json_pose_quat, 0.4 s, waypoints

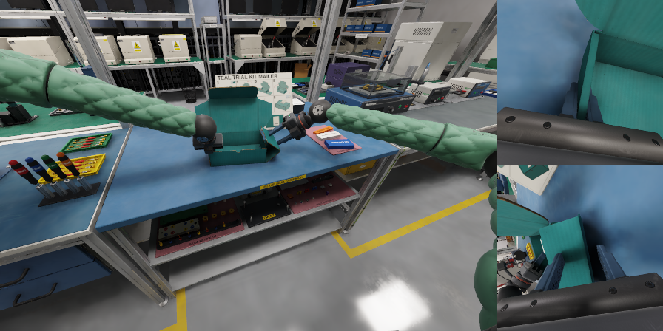R 809 -231 69, 28 71 -64, 0 -67 -74, 56. L 808 60 29, 59 -1 -81, -1 -100 0, 9. Base. Head -8 38. Camera 145 -15 455, 78 -11 -62, -14 -99 0
{"right": {"position": [0.809, -0.231, 0.069], "rotation": [0.403, -0.904, 0.058, -0.129], "gripper": 0.056}, "left": {"position": [0.808, 0.060, 0.029], "rotation": [0.001, 0.950, -0.007, 0.311], "gripper": 0.009}, "base": [0.000, 0.000, 0.000], "head": [-0.139, 0.663]}

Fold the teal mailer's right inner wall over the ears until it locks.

{"right": {"position": [0.807, -0.174, 0.085], "rotation": [0.262, -0.945, 0.050, -0.189]}, "left": {"position": [0.809, 0.060, 0.023], "rotation": [0.000, 0.945, -0.003, 0.326]}, "base": [0.000, 0.000, 0.001]}
